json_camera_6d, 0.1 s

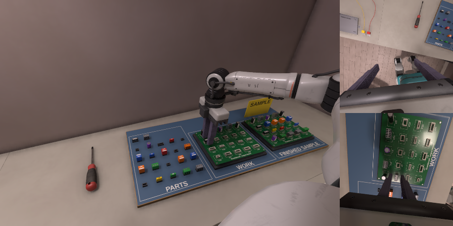R 155 104 676, 0 82 57, 31 54 -78, 30. L -284 88 97, 0 82 57, 74 -38 56, 128. Base. Head -42 34. Camera 525, 0 -82 -57
{"right": {"position": [0.155, 0.104, 0.676], "rotation": [0.950, -0.177, 0.256, 0.311, 0.538, -0.783], "gripper": 0.030}, "left": {"position": [-0.284, 0.088, 0.097], "rotation": [-0.675, -0.418, 0.608, 0.738, -0.382, 0.556], "gripper": 0.128}, "base": [0.000, 0.000, 0.000], "head": [-0.741, 0.601]}

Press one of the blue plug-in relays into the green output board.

{"right": {"position": [0.155, 0.103, 0.676], "rotation": [0.950, -0.177, 0.256, 0.311, 0.537, -0.784], "gripper": 0.030}, "left": {"position": [-0.285, 0.089, 0.098], "rotation": [-0.675, -0.417, 0.609, 0.738, -0.382, 0.556], "gripper": 0.128}, "base": [0.000, 0.000, 0.001], "head": [-0.740, 0.601]}
